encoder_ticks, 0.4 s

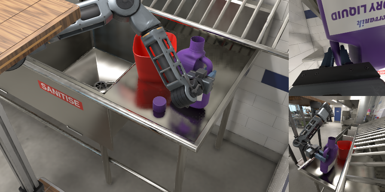R joints 33 104 133 90 137 94 44, 778 -518 1056, 96 -1 -26, 0 100 -3, 24. Torso joints 390. Camera -140 -819 1891, 58 38 -72, 54 -84 -1
2425,3231,3556,3066,3603,3119,2544,24,390

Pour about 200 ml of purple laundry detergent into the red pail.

2455,3193,3603,3045,3642,3163,2521,1,391
